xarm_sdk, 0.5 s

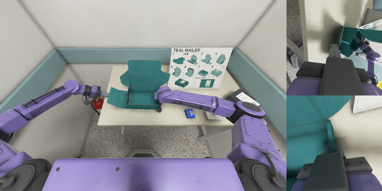R 519 -118 24, 53 -2 -85, -4 -100 0, 14. L 509 244 55, 17 -77 -62, -1 -63 78, 0. Base. Head 0 55. Camera 118 1 610, 58 0 -82, 0 -100 0
right.set_servo_cartesian([519.2, -117.5, 23.6, 179.8, -31.9, -2.0])
right.set_gripper_position(124)
left.set_servo_cartesian([509.2, 243.5, 54.9, 128.5, -6.7, 7.1])
left.set_gripper_position(0)
base.move(0.0, 0.0, 0.0)
head.move(0.0, 55.1)

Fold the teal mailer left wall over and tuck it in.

right.set_servo_cartesian([522.2, -118.7, 12.6, 179.8, -32.7, -2.2])
right.set_gripper_position(92)
left.set_servo_cartesian([510.2, 212.3, 63.6, 126.7, -7.6, 8.7])
